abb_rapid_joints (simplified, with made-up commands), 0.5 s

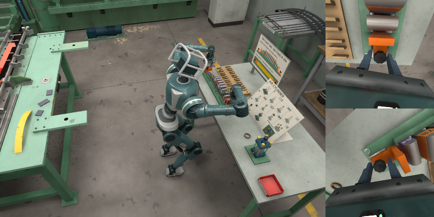R joints 116 35 -115 111 -73 74 88, 417 -128 908, 1 -1 -100, 32 95 0, 42. L joints 111 73 -109 99 -84 90 -77, 433 416 909, 0 0 -100, -98 21 0, 42. Torso joints 307. Base. Camera -416 -1195 2229, 16 66 -73, 97 -24 -1
T_ROB_R: MoveAbsJ [116.5,34.5,-115.5,110.6,-73.3,74.0,87.7], v10, fine, tool0;
T_ROB_R: g_MoveTo 42.0;
T_ROB_L: MoveAbsJ [111.1,73.4,-109.3,98.8,-84.2,90.3,-77.5], v10, fine, tool0;
T_ROB_L: g_MoveTo 41.6;
Set_torso [307.3];
Set_base [0.0,0.0,0.0];

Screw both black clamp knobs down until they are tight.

T_ROB_R: MoveAbsJ [112.1,36.1,-110.4,110.7,-76.3,77.6,26.1], v50, fine, tool0;
T_ROB_L: MoveAbsJ [110.4,73.2,-108.7,98.7,-84.5,90.5,-14.8], v10, fine, tool0;
Set_base [0.0,-0.2,0.0];
